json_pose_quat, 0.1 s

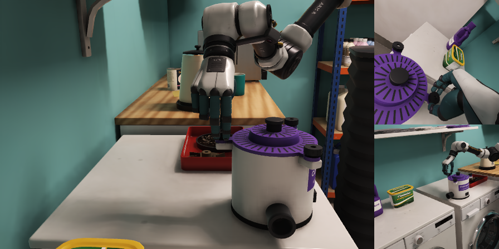R 558 -422 167, 0 0 -100, 99 15 0, 23, tips 15 28 125, 24 66 126, 6 67 126, -10 41 66, -21 39 59. Base. Camera 1133 -267 354, -89 -35 -28, -36 93 -3
{"arm": {"position": [0.558, -0.422, 0.167], "rotation": [0.001, 0.653, 0.757, -0.002], "gripper": 0.023, "thumb": [0.015, 0.028, 0.125], "index": [0.024, 0.066, 0.126], "middle": [0.006, 0.067, 0.126], "ring": [-0.010, 0.041, 0.066], "little": [-0.021, 0.039, 0.059]}, "base": [0.000, 0.000, 0.000]}

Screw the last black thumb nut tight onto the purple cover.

{"arm": {"position": [0.558, -0.422, 0.168], "rotation": [-0.002, 0.599, 0.801, 0.004], "gripper": 0.008, "thumb": [0.015, 0.030, 0.124], "index": [0.023, 0.064, 0.125], "middle": [0.006, 0.066, 0.125]}}
